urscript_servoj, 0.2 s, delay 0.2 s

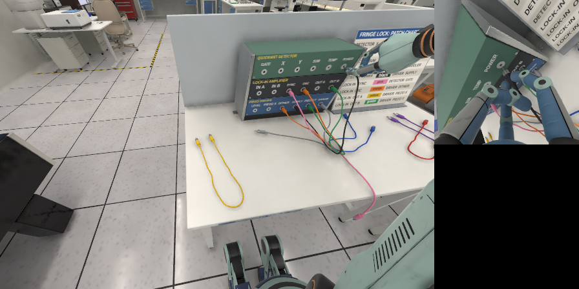R joints 53 9 75 59 63 109, 538 -332 1080, 78 6 -62, -62 -6 -78, 20, tips 0 29 108, 12 9 147, -9 4 145. Torso joints 36. Base. Head -9 49. Camera 96 198 1276, 65 -10 -75, -15 -99 0
servoj([0.9252, 0.1537, 1.3168, 1.0223, 1.1009, 1.9026])
rq_move(218)
set_thumb([0.000, 0.029, 0.108])
set_index([0.012, 0.009, 0.147])
set_middle([-0.009, 0.004, 0.145])
set_torso([0.036])
set_base([0.000, 0.000, 0.0000])
set_head([-0.1501, 0.8514])

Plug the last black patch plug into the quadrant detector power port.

servoj([0.9092, 0.1729, 1.2902, 1.0222, 1.0922, 1.9114])
rq_move(245)
set_thumb([0.000, 0.029, 0.109])
set_index([-0.006, 0.005, 0.138])
set_middle([0.007, 0.004, 0.138])
set_base([0.000, 0.000, 0.0001])
set_head([-0.1529, 0.8509])
